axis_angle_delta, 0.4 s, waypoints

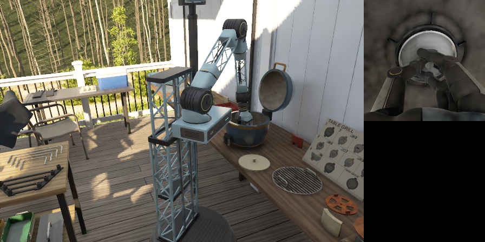R 181 489 68, 11 -1 -99, 98 -14 11, 10, tips 0 -7 174, 30 -8 172, 0 27 178, -30 -9 172. Base. Camera 690 -1177 894, -49 78 -38, 86 51 -5

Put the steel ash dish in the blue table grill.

position: 0.0 0.0 -0.3; rotation: 0.69 -0.71 -0.10 0.1; gripper: 1.4; thumb: 0.0 -0.2 0.0; index: 0.0 0.2 0.0; middle: 0.0 0.2 0.0; ring: 0.0 0.2 0.0
base: 0.0 0.0 0.0
